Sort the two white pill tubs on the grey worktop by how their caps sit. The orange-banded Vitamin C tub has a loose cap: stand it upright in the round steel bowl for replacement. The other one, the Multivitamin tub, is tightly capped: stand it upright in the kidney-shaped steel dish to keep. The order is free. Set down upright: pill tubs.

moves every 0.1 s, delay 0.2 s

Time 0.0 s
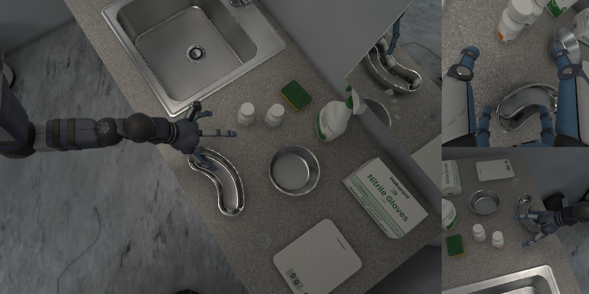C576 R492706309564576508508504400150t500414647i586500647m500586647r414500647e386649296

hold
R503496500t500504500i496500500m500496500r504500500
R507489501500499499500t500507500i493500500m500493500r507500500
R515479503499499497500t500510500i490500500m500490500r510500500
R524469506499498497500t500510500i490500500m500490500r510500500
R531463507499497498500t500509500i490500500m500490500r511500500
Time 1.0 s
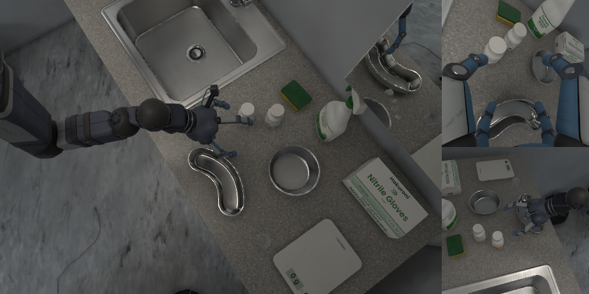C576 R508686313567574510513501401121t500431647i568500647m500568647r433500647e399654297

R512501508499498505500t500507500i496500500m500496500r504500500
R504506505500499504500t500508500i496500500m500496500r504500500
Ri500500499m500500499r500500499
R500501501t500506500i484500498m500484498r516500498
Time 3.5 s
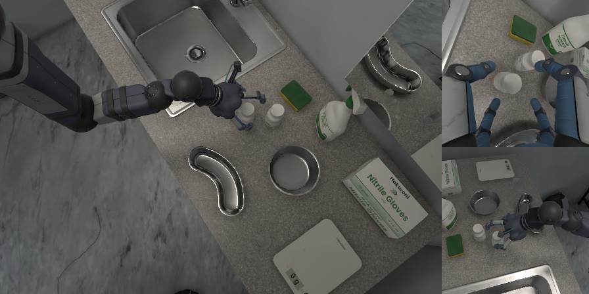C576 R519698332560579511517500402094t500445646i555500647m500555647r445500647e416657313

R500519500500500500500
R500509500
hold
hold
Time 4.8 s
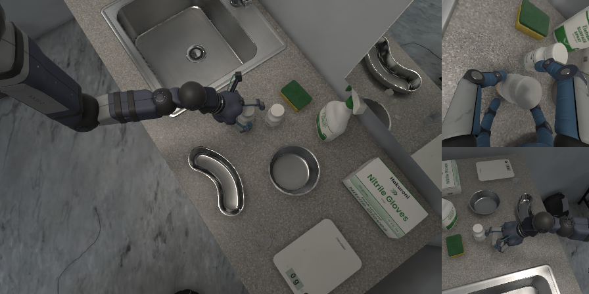C576 R520710332560579511518500402050t500468647i555500647m500534647r445500647e417657313

Rt500502499m500493499
Rt500503499m500491498
Rt500504498m500490498
Rt500506498m500490497
R500499500t500508498m500490497
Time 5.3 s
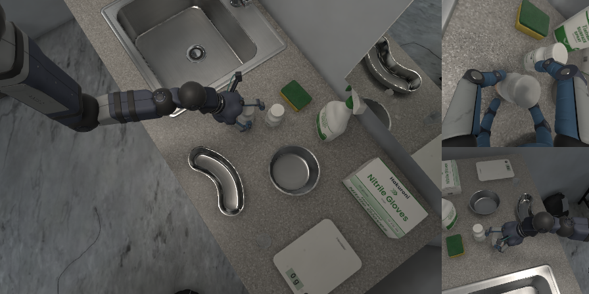C576 R520710332560579511518500402047t500467647i555500647m500530647r445500647e417657313

R500493500
R500485500
R501476499
R502472495500501500500
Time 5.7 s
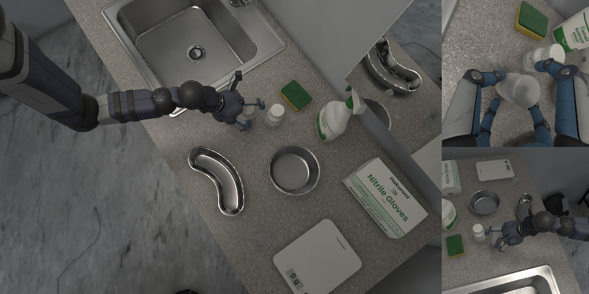C576 R520708332560579511518500402046t500467647i555500647m500529647r445500647e417657313

R506474484500505500500
R511480471500509500500
R516486462500511500500
R519490458500512500500
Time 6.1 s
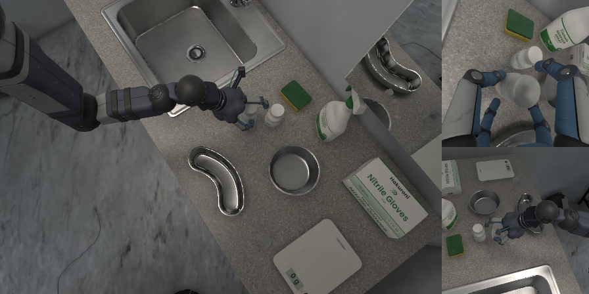C576 R522697327560579508513500401046t500467647i555500647m500529647r445500647e418657314

R522493458500511500500
R526494459500510500500
R530496462499509500500
R533497466499508500500
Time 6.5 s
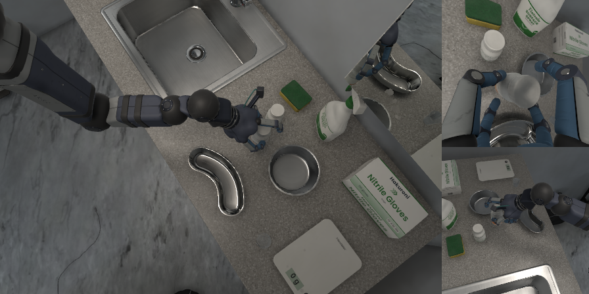C576 R529693311561579499498500400046t500467647i555500647m500529647r445500647e425657313

R537497470500507500500
R540498472500505500500
R541498477499504500500
R538499480500503500500
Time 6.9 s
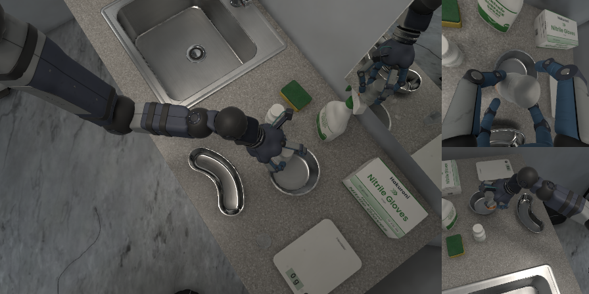C576 R546692294560579491485500401046t500467647i555500647m500529647r445500647e441654310

R530499487500502499500
R519499491
R508500498
R502500499
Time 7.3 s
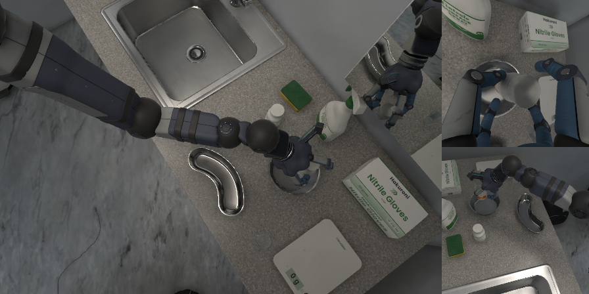C576 R561691286560579488481500402046t500467647i555500647m500529647r445500647e457647306

hold
hold
R499507500
R499515500
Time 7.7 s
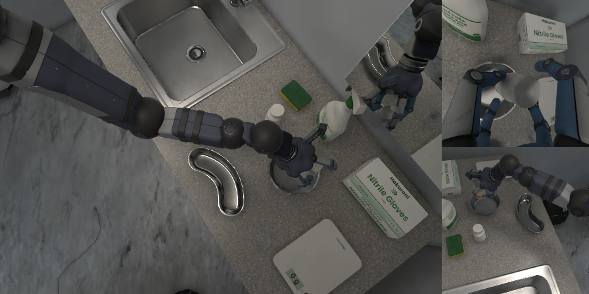C576 R562691286560579488481500402046t500467647i555500647m500529647r445500647e459646306

R499526500
R500533500
R499530500
R499521500
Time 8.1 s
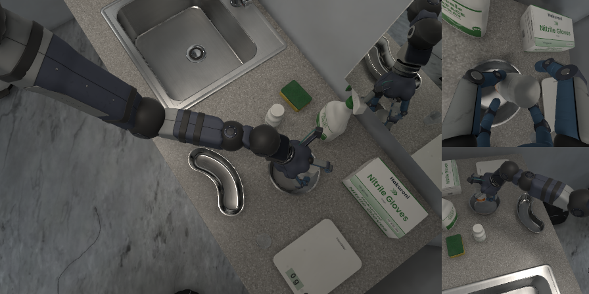C576 R562700286560579488481500402046t500467647i555500647m500529647r445500647e458646306

R500513500
R500508500
hold
hold
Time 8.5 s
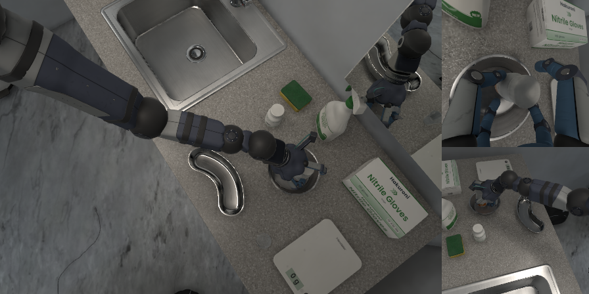C576 R562709286560579488481500402046t500467647i555500647m500529647r445500647e459646306

hold
Rt500477500m500514501
Rt500476500
Rt500475500m500515502
R500501500t500485498m500514500
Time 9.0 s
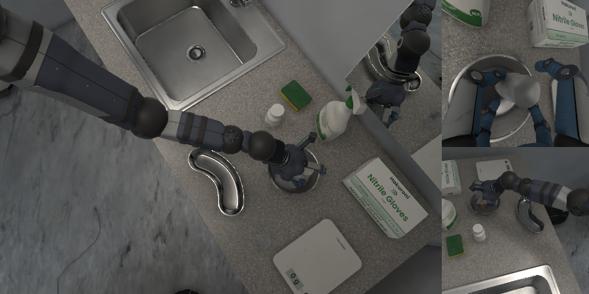C576 R562709286560579488481500402049t500465647i555500647m500530647r445500647e460646306

Rt500497499m500513499
Rt500503500m500511498
Rt500505500
Rt500504500
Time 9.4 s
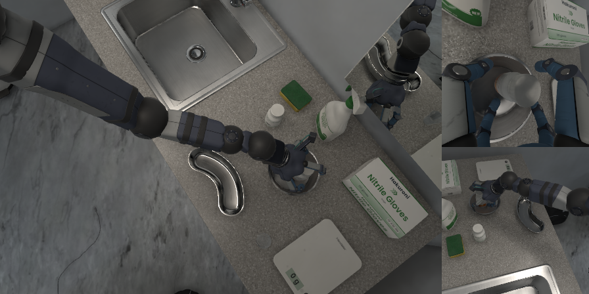C576 R562709286560579488481500402093t500439646i555500647m500548648r445500647e460646306

hold
hold
hold
R500492501
R499483502
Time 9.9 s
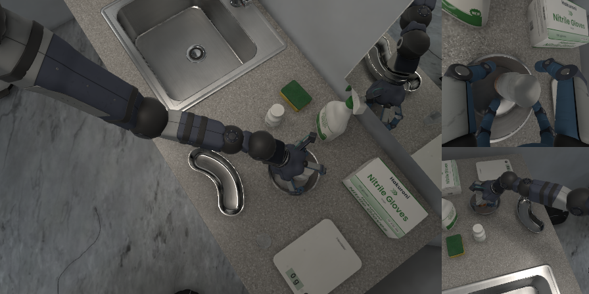C576 R562709286560579488481500402094t500445646i555500647m500555647r445500647e460646306

R496472508500499500500
R491464516500497500500
R486466527500495501500
R482473535500493501500
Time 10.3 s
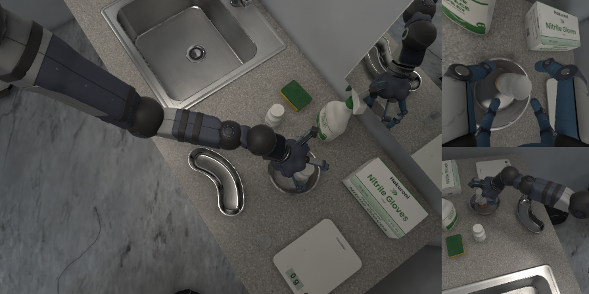C576 R560700288561579489482500402094t500445646i555500647m500555647r445500647e457647307

R480479540500492501500
R478485542500492501500
R477490544500491501500
R476493544500490501500
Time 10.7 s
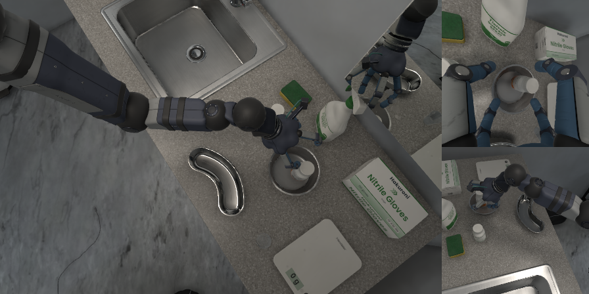C576 R552688304560580495493500400094t500445646i555500647m500555647r445500647e450651311

R477496543500490501500
R479498541501490501500
R484499532501492501500
R490499520500495500500
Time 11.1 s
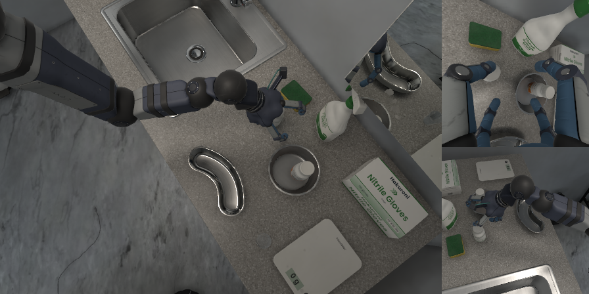C576 R542686323560580504507500400094t500445646i555500647m500555647r445500647e441654316

R496499512500497500500
hold
hold
hold
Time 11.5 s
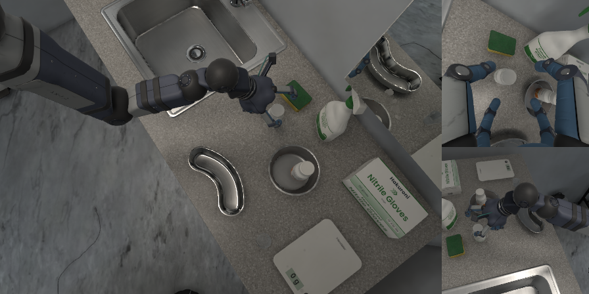C576 R538685331559580508514500401094t500445646i555500647m500555647r445500647e438655317

R503507501
R506516501
R509528501
R510538502
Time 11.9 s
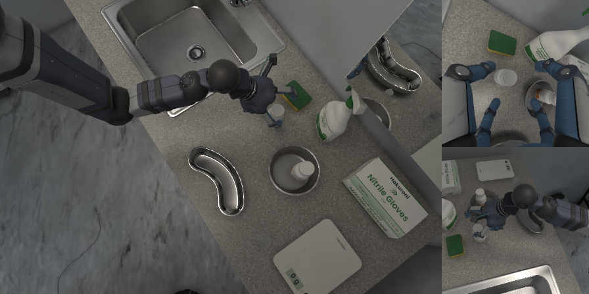C576 R539688331559581508514500401094t500445646i555500647m500555647r445500647e438654317

R508540502
R505537501
R502528500
R500517500
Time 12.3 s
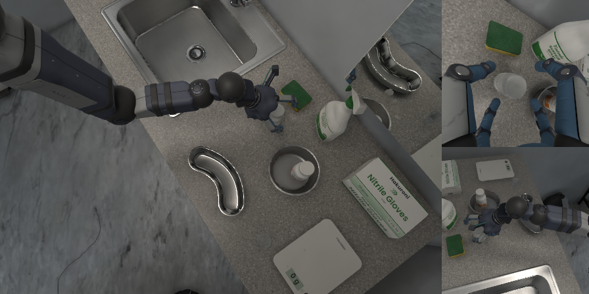C576 R543703332558581508514500401094t500445646i555500647m500555647r445500647e440654317

R499508499
hold
hold
hold
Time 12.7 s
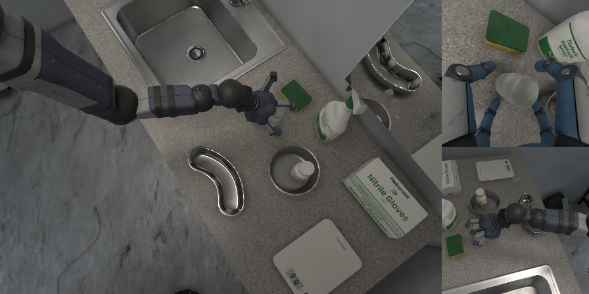C576 R543710331559581508514500401094t500445646i555500647m500555647r445500647e440654317

Rt500522500m500485500
Rm500486501
Rt500520500m500487501
Rm500487500
Rm500487499
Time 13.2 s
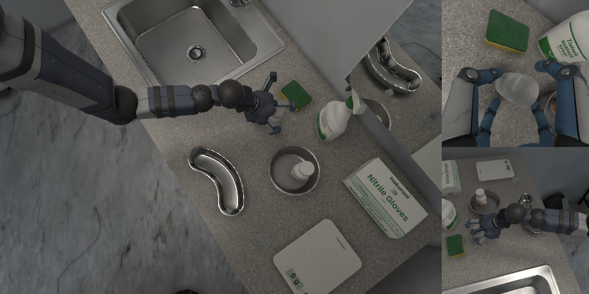C576 R543710331559581508514500401069t500461647i555500647m500546647r445500647e440654317

hold
hold
Rm500494499
Rm501492498
